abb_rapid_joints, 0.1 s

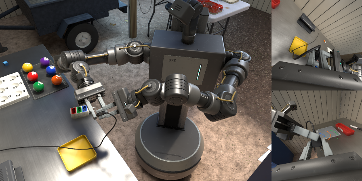R joints 66 72 -29 125 -52 0 -75, 542 -307 1071, 74 62 -26, 64 -77 0, 34. L joints 93 -16 -48 64 -61 -17 -53, 555 -295 1087, 25 -87 -43, -59 -49 64, 13. Torso joints 549. Camera 1033 -77 1696, -71 -13 -69, -19 98 0
T_ROB_R: MoveAbsJ [65.5,72.4,-28.7,125.1,-51.7,-0.3,-75.4], vmax, fine, tool0;
T_ROB_R: g_MoveTo 33.7;
T_ROB_L: MoveAbsJ [92.8,-16.1,-48.4,63.7,-61.4,-16.8,-52.7], vmax, fine, tool0;
T_ROB_L: g_MoveTo 13.0;
Set_torso [549.5];

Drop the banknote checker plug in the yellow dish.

T_ROB_R: MoveAbsJ [65.5,72.5,-28.7,125.2,-51.7,-0.2,-75.4], vmax, fine, tool0;
T_ROB_R: g_MoveTo 24.3;
T_ROB_L: MoveAbsJ [93.0,-16.1,-48.4,63.2,-61.3,-16.6,-52.9], vmax, fine, tool0;
T_ROB_L: g_MoveTo 44.0;
